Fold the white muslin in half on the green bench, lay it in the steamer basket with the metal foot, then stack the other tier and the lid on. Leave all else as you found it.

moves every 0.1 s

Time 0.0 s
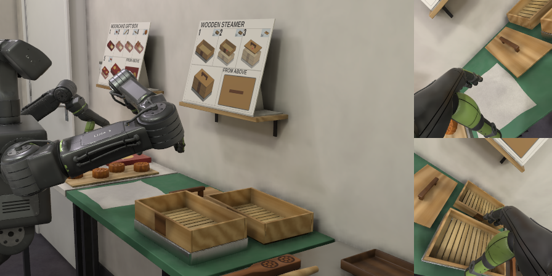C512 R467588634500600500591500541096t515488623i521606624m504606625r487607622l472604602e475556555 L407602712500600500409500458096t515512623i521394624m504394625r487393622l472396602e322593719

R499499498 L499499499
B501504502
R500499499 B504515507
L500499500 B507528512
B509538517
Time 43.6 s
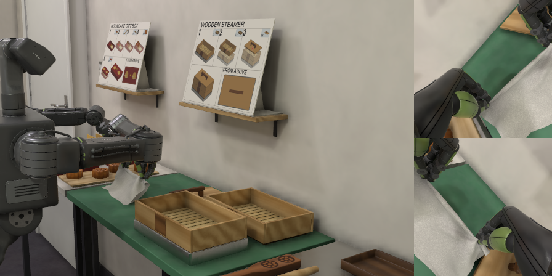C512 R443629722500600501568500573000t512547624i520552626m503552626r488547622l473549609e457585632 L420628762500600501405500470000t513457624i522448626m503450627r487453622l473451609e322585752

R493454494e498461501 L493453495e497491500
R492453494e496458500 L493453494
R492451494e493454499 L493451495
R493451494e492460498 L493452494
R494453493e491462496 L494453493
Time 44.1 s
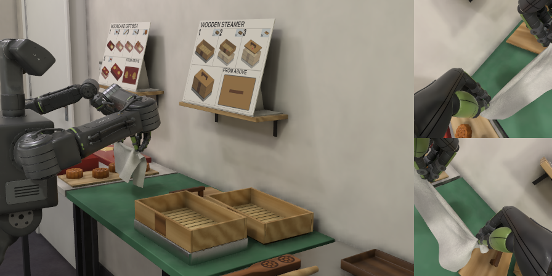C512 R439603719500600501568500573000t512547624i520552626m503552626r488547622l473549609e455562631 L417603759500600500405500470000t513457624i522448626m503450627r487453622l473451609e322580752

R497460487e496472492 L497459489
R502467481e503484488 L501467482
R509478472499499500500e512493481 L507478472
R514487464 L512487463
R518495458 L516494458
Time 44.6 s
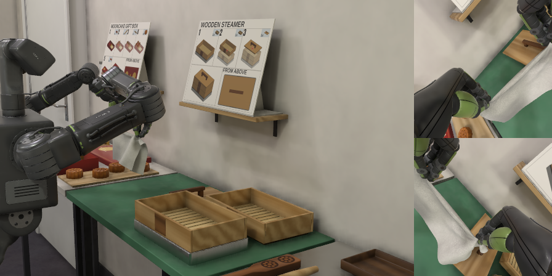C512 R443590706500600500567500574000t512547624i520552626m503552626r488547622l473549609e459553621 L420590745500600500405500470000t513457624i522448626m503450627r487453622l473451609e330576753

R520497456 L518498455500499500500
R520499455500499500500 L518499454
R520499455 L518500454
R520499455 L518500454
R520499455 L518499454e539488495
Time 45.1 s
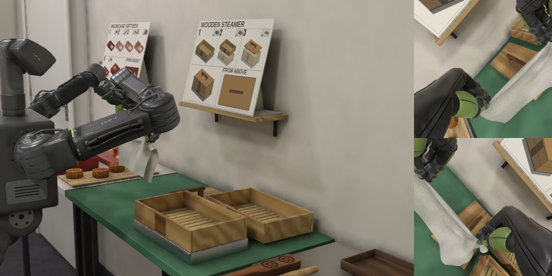C512 R454590681500600501567499574000t512547624i520552626m503552626r488547622l473549609e470555597 L431590720500600500405500469000t513457624i522448626m503450627r487453622l473451609e349573754

R520499455 L518499454500499501500
R520499455 L518500454
R520499455500499500500 L518500454
R520499455 L518500454
R520499455 L518500454
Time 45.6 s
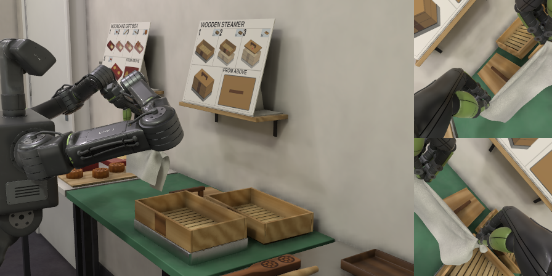C512 R465590657500600501566499575000t512547624i520552626m503552626r488547622l473549609e473561571 L441590695500600500405500468000t513457624i522448626m503450627r487453622l473451609e373566747

R520498456 L518500455500499500500
R520499456499499500500 L518500455e539487473
R519499456 L518500455
R519499456 L517500455
R519498456 L517500455
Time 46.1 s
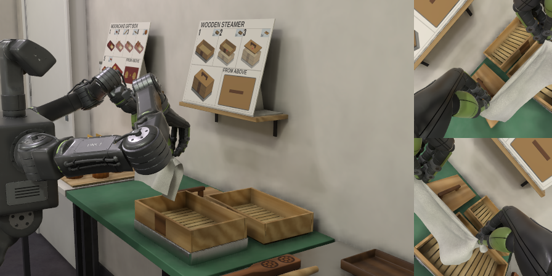C512 R476590632500600500566500575000t512547624i520552626m503552626r488547622l473549609e467568545 L452590670500600500406500467000t514457624i522448626m503450627r487453622l473451609e394560731

R519498457500499500500e478510459 L518500456500499500500e528484463
R520499457 L518500456e522478462
R520498457 L517500456e522485460
R519498458 L517500457e521491459
R517499462 L516500461e514486461
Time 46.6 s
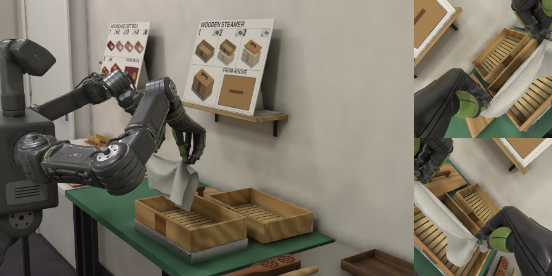C512 R487590608500600500565500576000t512547624i520552626m503552626r488547622l473549609e454574526 L462590645499600501406500466000t514457624i521450626m503450627r487453622l473451609e408552710

R515499467500499499500 L513500466e507481464
R510498477 L509499476500499499500e503484473
R505498486 L505499486e502490482
R502498494 L501500495e501496492
Le500499497
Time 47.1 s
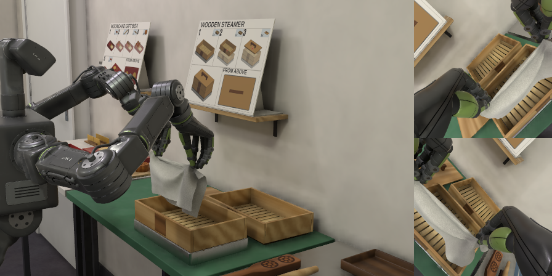C512 R492590599500600501564499577000t512547624i520552626m503552626r488547622l473549609e448576519 L466590635500600501406500465000t514457624i521450626m503450627r487453622l473451609e410545697

L499500502
hold
hold
hold
hold
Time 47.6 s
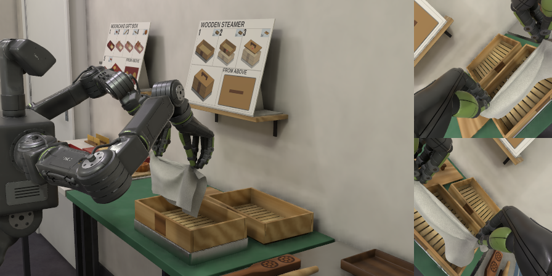C512 R492590598500600501564499577000t512547624i520552626m503552626r488547622l473549609e448576519 L466590635500600501406500465000t514457624i521450626m503450627r487453622l473451609e410545697

hold
hold
hold
hold
hold
hold
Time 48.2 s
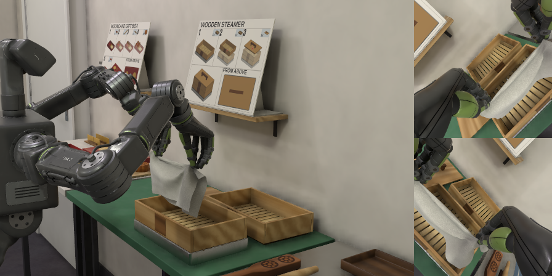C512 R492590599500600500564499577000t512547624i520552626m503552626r488547622l473549609e448576519 L466590635500600501406501465000t514457624i521450626m503450627r487453622l473451609e410545697

hold
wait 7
R500503503 L501503504e500500501
R501508505 L502508506e499499502
R501515506 L503515508e500503504
R501522507 L504520509
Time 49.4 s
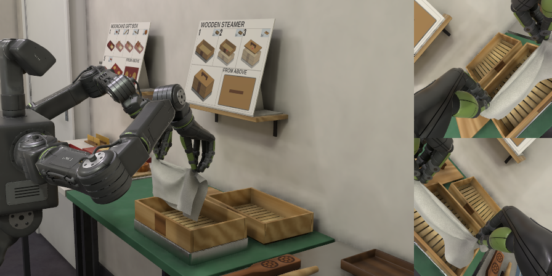C512 R493594600500600500564499577000t512547624i520552626m503552626r488547622l473549609e448577519 L467593637500600501406501465000t514457624i521450626m503450627r487453622l473451609e409545698

R500524505 L502523506
R498523501500501500500 L498524502
R493519497 L493520498
R488515494500500500500 L489515495
R486512492 L486511493
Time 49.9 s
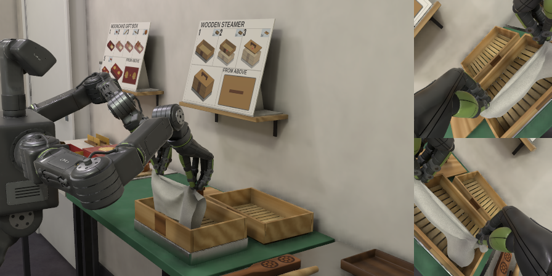C512 R491606600500600500565500576000t512547624i520552626m503552626r488547622l473549609e444579516 L466605637500600501406501465000t514457624i521450626m503450627r487453622l473451609e411550699

R487510492 L486510493
R490511495 L490511495
R496514499500500499500 L496513499
R505516505502500498500 L504516505501500498500e506516501
R512518510503500496500 L512519510503501496500e508527506
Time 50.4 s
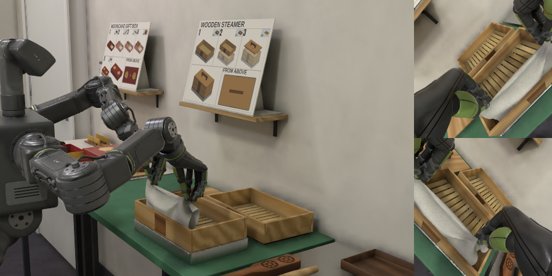C512 R488613598502600502565498576000t512547624i520552626m503552626r488547622l473549609e439580513 L463612635502600501406502465000t514457624i521450626m503450627r487453622l473451609e413554699

R517519514503500495500 L517519514503500495500e509535506
R519519515503500495500 L519519516503500495500e506531507
R519519515504500495500 L519519515504500495500e505530504
R517519514504500494500 L518519515504500494500e504534505
R517520513504500494500 L517519514504500494500e503534503
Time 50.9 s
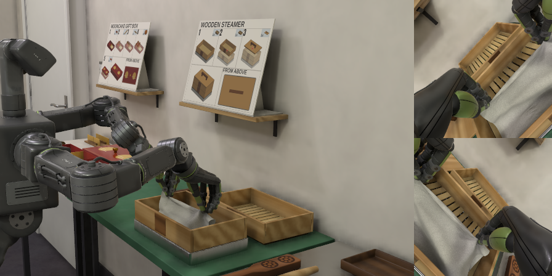C512 R499624605511599508564487576000t512547624i520552626m503552626r488547622l473549609e444581516 L474623643511599508407513466000t514457624i521450626m503450627r487453622l473451609e417572702

R516520514504500494500 L517519514504500494500e502535502
R516519513504501494500e505503504 L517520514504500494500e500537502
R514518512504501495500e509503507 L515519513504500494500e499530501
R511517511503500496500 L512517511503500496500e498524501
R508513508502500497500 L509514508502500497500m502509495e498521500
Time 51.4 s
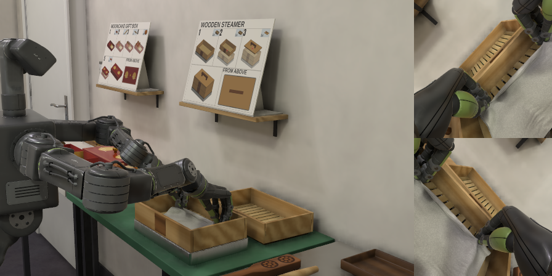C512 R508635612520597514562476575000t512547624i520552626m503552626r488547622l473549609e449584520 L483634649520597514408524468000t514457624i521450626m503450627r487453622l473451609e416588704

R504509505t505513495i500492497m501498498r499505500l499504500 L505509505t503489495i499507497m501503497r500495500l499495500e499515498
R501504502t503492500i501505499m500508500r500510500l498512501 L501504503t502504499i500494500m501492498r500490500l498490501
Rt503483500i501513499m500510500r499521502l499520501 Lt501516501i500487500m501484499r499479502l499483501
R498500500t504484500i500515499r500516501l500513500 L498500500t501518501i499484500m501485499r500485500l500485500
R498500500t502484500i500512500m501511500r500510499l501505499 L498500500i500487500r500490499
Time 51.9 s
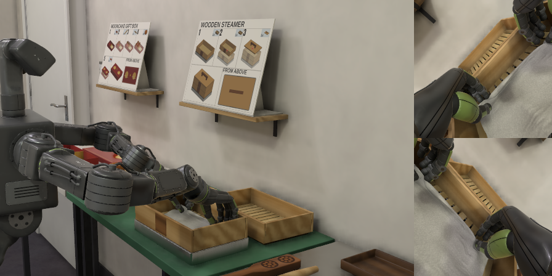C512 R509638612521597515562475574012t515535624i521563625m503560625r487564623l471566610e450584521 L484637650521596515409525468014t515468624i521439626m504439625r487436623l472435610e416592704

R498499501t500492500i500505500m501510500r501505499l501503499 L499499500t500505500i500494500m500491500r501495499l501495499
R497499501i500501500m501507499r501504499 L498499500m500492500r500497499
R497499500t499496500i500499500m500506500
R497499500r500500499 L498499500r500501500
R497499500t500496501m500502501r499499500 L497498499
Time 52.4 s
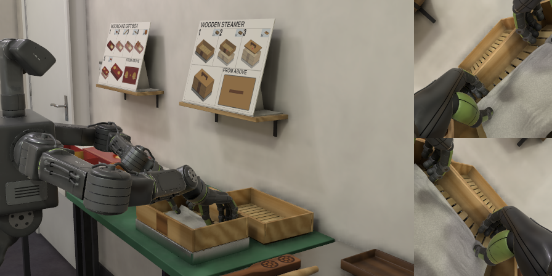C512 R509638612521597515562475574025t515528624i521567625m504569625r488569621l472569609e450584520 L484637650521596515409525468027t515473624i521433626m504430625r487432621l472431609e416593704

R497499500 Lt500499500i500501500m500496501r500504500l500504500
R497499499m500499501 Lt500494499i500503499m500501500r500504500
Rm500497500 L498499500t501489498i500506499m500503500
Rt501497501 Lt501487496i500507498m500505499
Lt500505501i500498501m500504501r500497500l500496500
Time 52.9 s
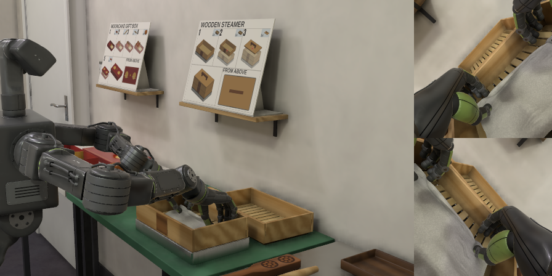C512 R508638612521597515562475574025t515527624i521567625m504568625r487568621l472569609e449584520 L483637649521596515409525468014t516464622i521438624m504431625r488436621l472434609e416593703

Li500495501m500502501l500496500
hold
hold
L498499501
Rt501496500 L498499502
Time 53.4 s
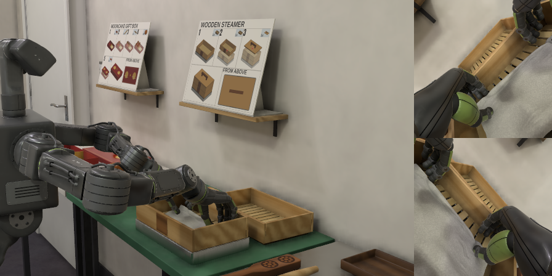C512 R508637612521597515562475574025t515527625i521567625m504567625r487568621l472569609e449584520 L483637649521597515409525468025t515473624i521433625m504433626r487433621l472431609e416593704

hold
hold
hold
R498497501 L498497500
R498494500 L498493500
R497488499t500499501 L497487500
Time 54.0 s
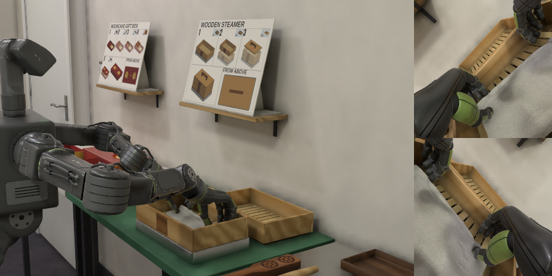C512 R508637611521597515562475574028t516524624i521567625m504567625r487568621l472569609e449584520 L483636650521597515409525468025t515473624i521433625m504433626r487433621l472431609e416592704

R496481499t499502500 L496482499
R496474499t499503500 L496475499
R497469499 L497469499
R499468500501501500500 L498468500500501500500e502480499
R502470501502504500500t500498500i500503500m500502500r500502500l500503500 L500470502501503500500t500503500i500497500m500498500r500497500l500498500e501475502
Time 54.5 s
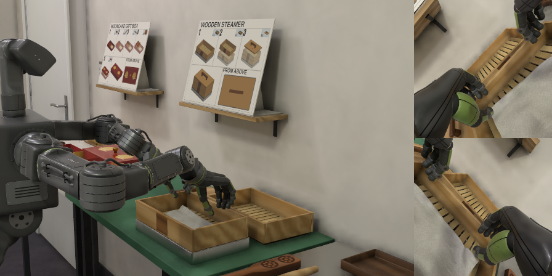C512 R507623611521596515563474574026t515526625i521567625m504567625r487568621l472569609e447582518 L482622649521597515409525468025t515473624i521433625m504433626r487433621l472431609e416585704

R507477502503508501500 L503477505503505500500e499478503
R511485504504511502500i500502500 L506486508504508501500i500498500l500498500
R515492504505513502500 L508494510504510501500
R517497505506515502500 L509498511504511500500
R518500505506517502500e511499510 L509500512505512500500
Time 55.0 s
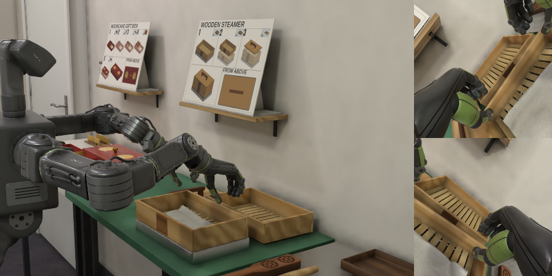C512 R515616613522596519578471556030t515524625i521569625m504569625r487570621l472572609e451582522 L486616653523596519405526485030t515476624i521431625m504431626r487430621l472428609e414579709

R517500505506517502500e512499511 L509500512505512501500
R518499505507516501500e511500511 L509499512505512501500
R517499504507516502500 L509500511505512500500
R517498504507517502500 L509499511505512500500
R517499505506517502500 L509500511505512501500
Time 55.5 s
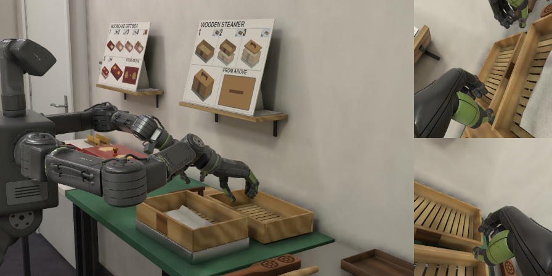C512 R525617615525594524592469524030t515524625i521569625m504569625r487570621l472572609e458582528 L492616660526594523403524510030t515476624i521431625m504431626r487430621l472428609e411577715

R518500505506516502500 L509500511504512500500
R517499505506516502500 L509500512504511500500
R517499505506517502500 L509500512505511501500
R517499505507517502500 L509499511505512501500
R517499505507516502500 L509499511505512500500
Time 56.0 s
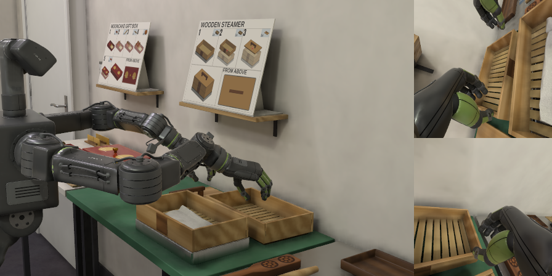C512 R536617618529592527596473490030t515524625i521569625m504569625r487570621l472572609e465584538 L498617666529592525408520534030t515476624i521431625m504431626r487430621l472428609e409577719

R517499505506516502500 L509499512505512500500
R517499505506516502500 L509499512505512500500
R517499505506516502500 L509499511505512500500e499496501
R517498505506517502500 L509499511505512501500
R517498506506517502500 L509499512505512501500
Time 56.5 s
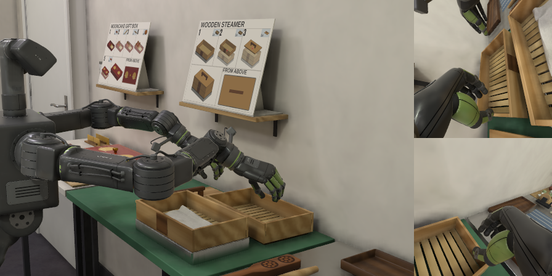C512 R547617620533590528589480458030t515524625i521569625m504569625r487570621l472572609e471585550 L504617672534590527418514556030t515476624i521431625m504431626r487430621l472428609e408576720

R518498506506516502500 L508500512504512500500
R518499505506516502500 L508500512505511500500
R517499505507516502500 L509500512505511500500
R517499505507516502500 L509499510505512501500
R517499505506517502500 L509500511505512501500
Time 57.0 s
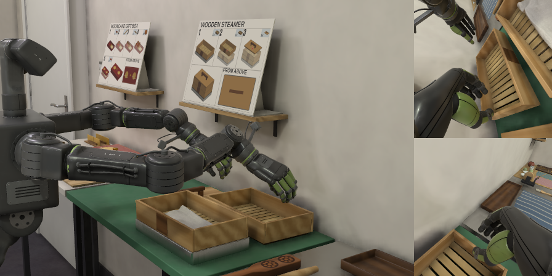C512 R558617623538588528572491431030t515524625i521569625m504569625r487570621l472572609e475585566 L510617679539588527432507573030t515476624i521431625m504431626r487430621l472428609e409577719

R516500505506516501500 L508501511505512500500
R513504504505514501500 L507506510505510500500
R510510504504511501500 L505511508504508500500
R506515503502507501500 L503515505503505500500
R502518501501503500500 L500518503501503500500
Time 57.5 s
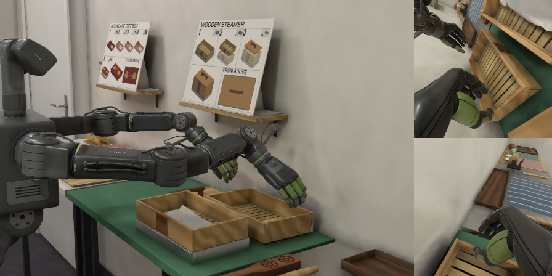C512 R565622625542587526554499416030t515524625i521569625m504569625r487570621l472572609e476586580 L515622684542587527446500584030t515476624i521431625m504431626r487430621l472428609e411582715

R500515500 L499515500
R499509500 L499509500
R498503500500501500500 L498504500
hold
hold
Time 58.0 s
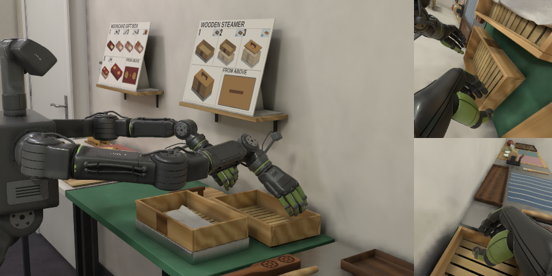C512 R566627625543587526552500415030t515524625i521569625m504569625r487570621l472572609e476589581 L515628683543587526447500585030t515476624i521431625m504431626r487430621l472428609e411586714

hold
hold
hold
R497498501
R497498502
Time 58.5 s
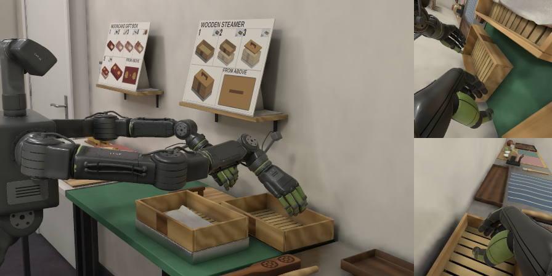C512 R566627625542587526553500415030t515524625i521569625m504569625r487570621l472572609e476589581 L515628684543587526447500585030t515476624i521431625m504431626r487430621l472428609e411586714

hold
hold
hold
B501496500
B503485500
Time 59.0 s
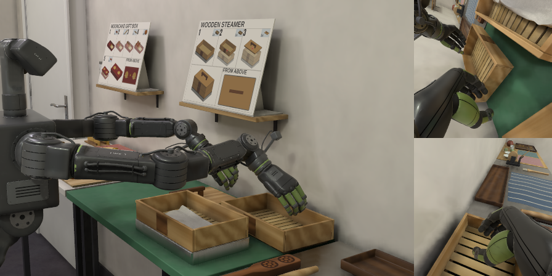C512 R566627625543587526552499415030t515524625i521569625m504569625r487570621l472572609e477589581 L515628683543587526447501585030t515476624i521431625m504431626r487430621l472428609e412586714

B505472500
B506464500
R502502494 B506464500
L499499498501500500500 B505473500
B502488500
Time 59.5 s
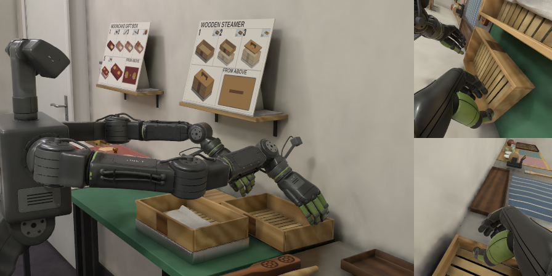C512 R578629610542587527552501415030t515524625i521569625m504569625r487570621l472572609e488589567 L528628668542586527447499585030t515476624i521431625m504431626r487430621l472428609e423585701

hold
hold
hold
hold
hold
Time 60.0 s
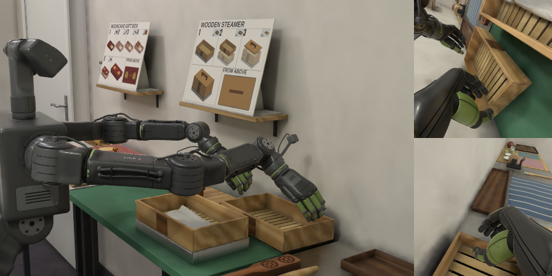C512 R576627612543587526553500415030t515524625i521569625m504569625r487570621l472572609e487589568 L526628670543586527447500585030t515476624i521431625m504431626r487430621l472428609e422585701

hold
hold
hold
hold
R498501500 L498500500
